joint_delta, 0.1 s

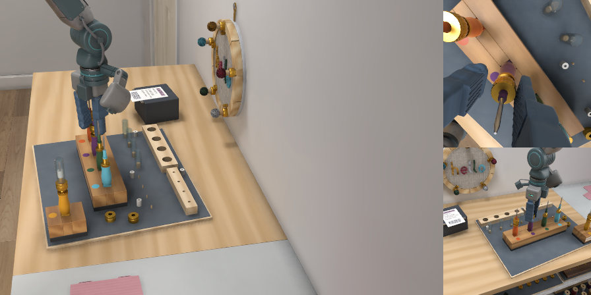R joints -32 37 110 0 33 162, 469 272 132, 0 0 -100, 77 -63 0, 33. Torso joints 249. Base. Camera 625 -999 822, 11 86 -51, 99 -10 4

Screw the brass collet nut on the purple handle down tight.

R500505491501504318500 B500500500
